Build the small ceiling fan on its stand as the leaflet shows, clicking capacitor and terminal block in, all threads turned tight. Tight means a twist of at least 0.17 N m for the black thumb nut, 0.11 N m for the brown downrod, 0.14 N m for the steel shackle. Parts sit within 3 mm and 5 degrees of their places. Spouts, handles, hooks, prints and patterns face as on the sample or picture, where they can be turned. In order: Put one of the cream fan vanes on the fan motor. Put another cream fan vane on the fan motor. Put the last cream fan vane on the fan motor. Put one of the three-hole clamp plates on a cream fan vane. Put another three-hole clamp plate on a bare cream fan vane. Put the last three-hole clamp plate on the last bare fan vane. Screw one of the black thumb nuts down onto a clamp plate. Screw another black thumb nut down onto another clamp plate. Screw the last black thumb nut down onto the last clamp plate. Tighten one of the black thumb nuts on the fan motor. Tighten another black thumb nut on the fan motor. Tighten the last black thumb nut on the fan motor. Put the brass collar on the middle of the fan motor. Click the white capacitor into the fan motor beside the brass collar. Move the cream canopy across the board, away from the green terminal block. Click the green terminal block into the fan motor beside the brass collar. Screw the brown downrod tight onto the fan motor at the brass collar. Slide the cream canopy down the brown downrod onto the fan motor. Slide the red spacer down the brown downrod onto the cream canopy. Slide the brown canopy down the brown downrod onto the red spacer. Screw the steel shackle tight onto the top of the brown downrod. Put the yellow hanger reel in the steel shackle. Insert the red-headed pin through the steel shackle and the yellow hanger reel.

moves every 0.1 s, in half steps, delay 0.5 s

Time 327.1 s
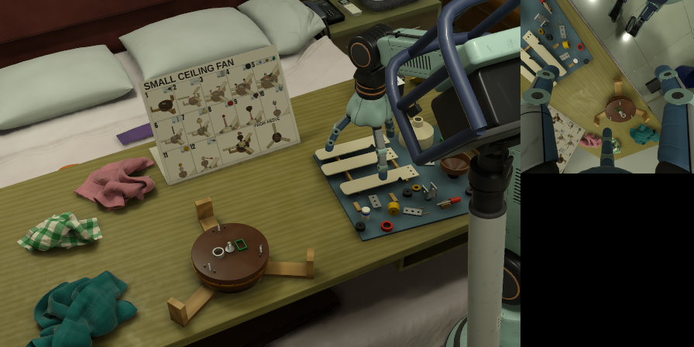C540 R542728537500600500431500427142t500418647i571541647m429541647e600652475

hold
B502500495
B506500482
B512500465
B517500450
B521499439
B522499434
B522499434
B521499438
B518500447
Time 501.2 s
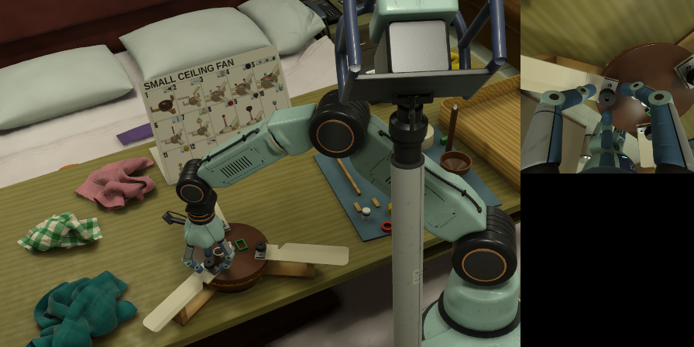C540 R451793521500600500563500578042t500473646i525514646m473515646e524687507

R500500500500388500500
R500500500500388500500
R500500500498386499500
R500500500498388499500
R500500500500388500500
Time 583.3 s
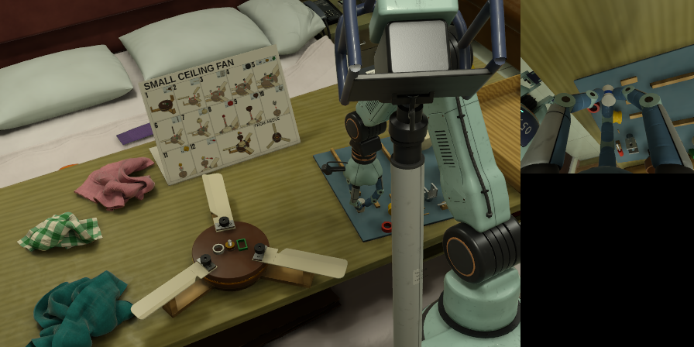C540 R541796571500600501544499590014t500486645i514509646m488507646e568666525

R389482455497462501500
R389482455497462501500
R391482456499462502500
R391482456499462502500
R389482455499462502500
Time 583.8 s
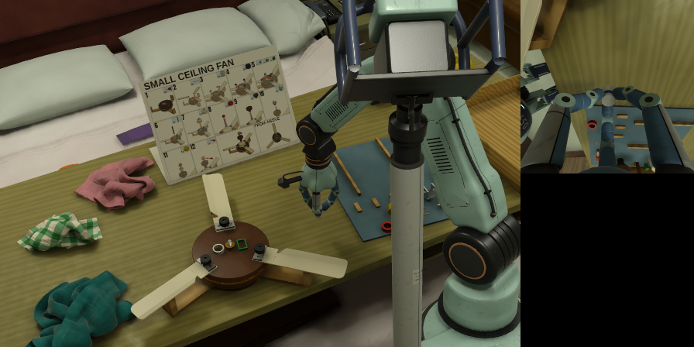C540 R511790559500600501510499600014t500486645i514509646m488507646e557667520

R388482457499460502500
R397484461500460500500
R411488464500462500500
R432506470499466502500
R450522480499470502500
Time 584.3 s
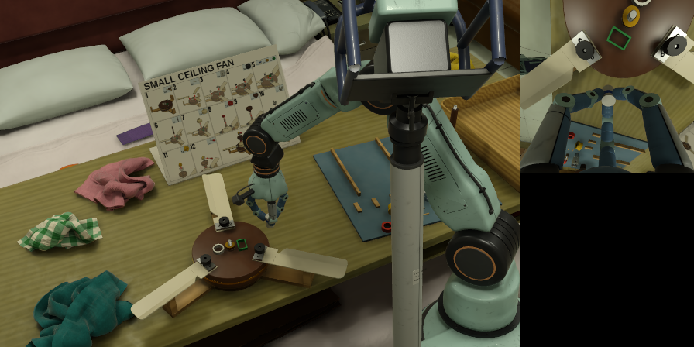C540 R481785546500600500473500596014t500486645i514509646m488507646e543674516

R474528490499484502500
R493526497
R500516500
R500506500t500525484i467480472m533482472
R500502500500500500500
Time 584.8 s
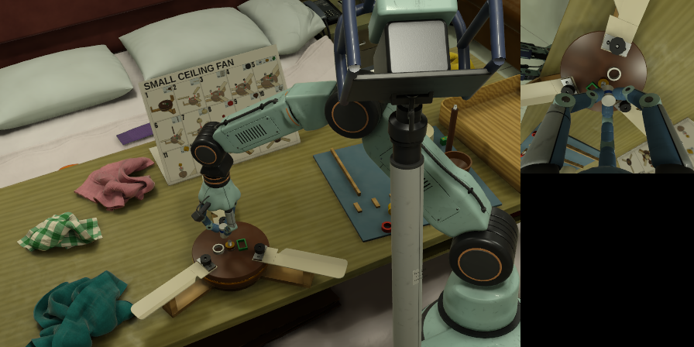C540 R458784536501600500442500581014t500486645i514509646m488507646e530684513

hold
Rt500523486i469481475m530483475
Rt500517491i476485483m524486483
hold
hold
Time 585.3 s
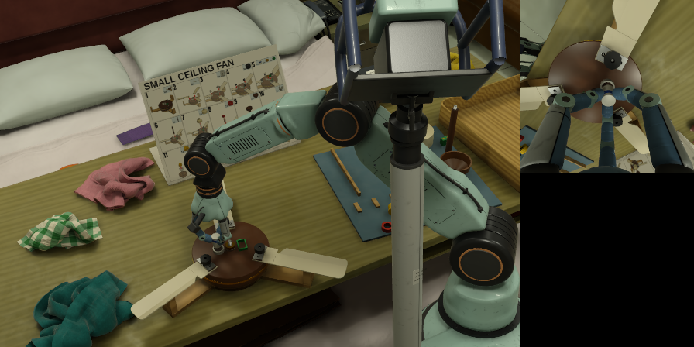C540 R455788535500600500438500579014t500486645i514509646m488508646e528685513

R502506501499500504500t500518490m524487483
R504510501500500506500
R504510501
R502508501
R500508500
R500508500
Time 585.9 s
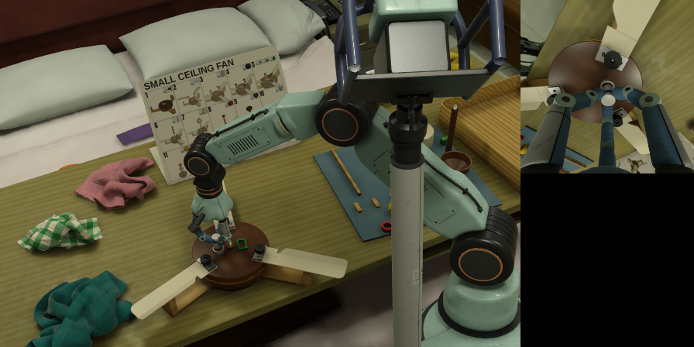C540 R455788535500600500438500579014t500486646i515508646m488507646e528685514

R500508500
R502508501
hold
hold
hold
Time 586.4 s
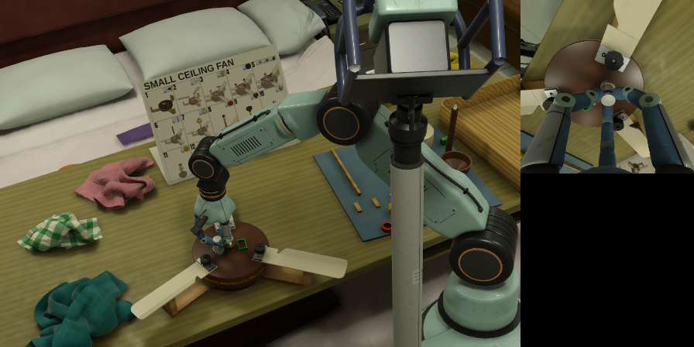C540 R456791536497600500438499579014t500486646i515508646m488507646e529685514

R500504500
R500510500
R500514500
R500516500t500519489i473485481m525486482
R500522500t500522487i471483478m528484479
R500526500t500524485i468482474m531483475
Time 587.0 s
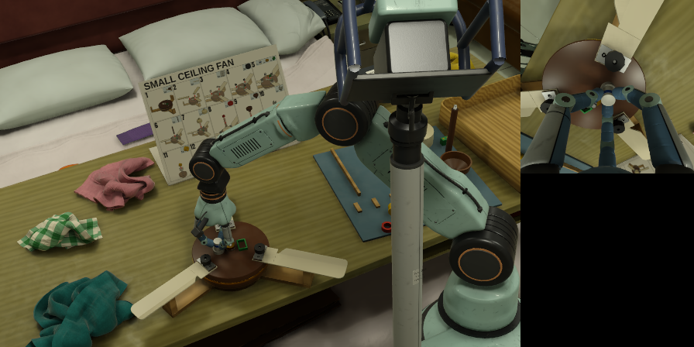C540 R456792536497600500438499579014t500486646i515508646m488507646e528686514

R500530500t500526483i468481474m532481473
R500534500
hold
hold
R500522500
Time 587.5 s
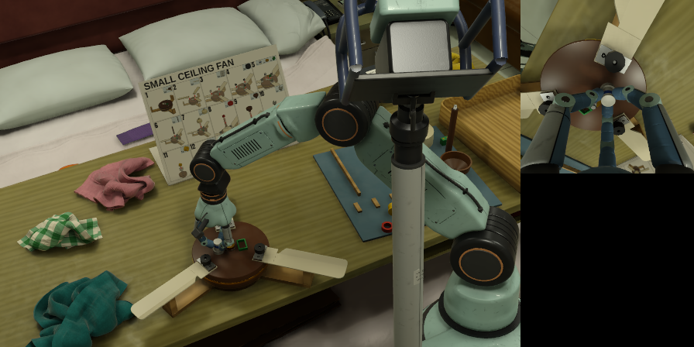C540 R456793536497600500438498579014t500486645i514508645m488507645e528686514

R500514500
R500506500
R500500500
R500498500
R500498500
Rt500524485i470483477m530483476
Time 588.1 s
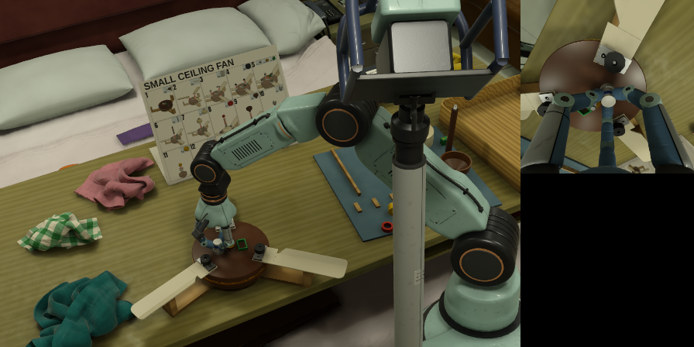C540 R456793536497600500438498579013t500486645i514508645m488507645e528686514

R501496498t500520489i475486483m525486482
Rt500522487i472484480m528484479
Rt500525485i469482476m531482475
Rt500526483i467481473m532481472
hold
R500498500t500520488i474485482m526485481
Rt500507497i490494495m510494495
Rt500499500i501500500m499501500
Rt500497500i503502500m498502500
Rt500497500i503502500m497502500
hold
Rt500499500
Rt500498500m497501500
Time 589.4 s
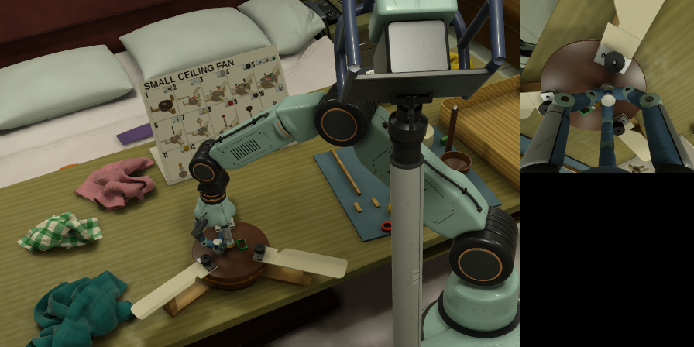C540 R456793536497600500438498579015t500485646i515509646m488507646e528686514

Rt500497500m497501500
Rm497501500
Rt500498501
hold
Ri501500501
R502496501t500494500i506503500m494503500
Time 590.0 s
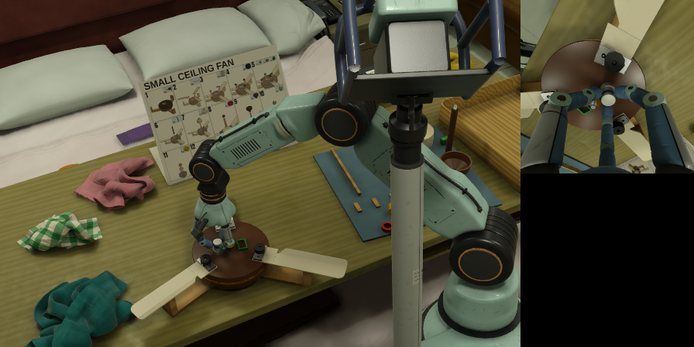C540 R456793536497600500438499579025t500480646i518511646m483510646e528686514

R502480501
R509464506500502500500
R534466529500510500500t500498500
R562480555500520500500
R581492572498524499500
R592498578498522499500
R596500582500522500500
